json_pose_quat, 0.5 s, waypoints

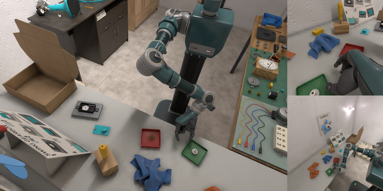R 528 70 848, 58 28 -77, 45 -89 1, 29, tips 15 16 125, 15 77 125, 6 44 74, -10 41 65, -21 39 59. Base. Camera 1000 -4 1645, -62 -20 -76, -36 93 5
{"arm": {"position": [0.528, 0.070, 0.848], "rotation": [0.075, -0.914, -0.218, -0.333], "gripper": 0.029, "thumb": [0.015, 0.016, 0.125], "index": [0.015, 0.077, 0.125], "middle": [0.006, 0.044, 0.074], "ring": [-0.010, 0.041, 0.065], "little": [-0.021, 0.039, 0.059]}, "base": [0.000, 0.000, 0.000]}

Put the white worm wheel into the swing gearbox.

{"arm": {"position": [0.524, 0.124, 0.850], "rotation": [0.091, -0.903, -0.262, -0.328], "ring": [-0.010, 0.041, 0.066], "little": [-0.022, 0.039, 0.059]}}
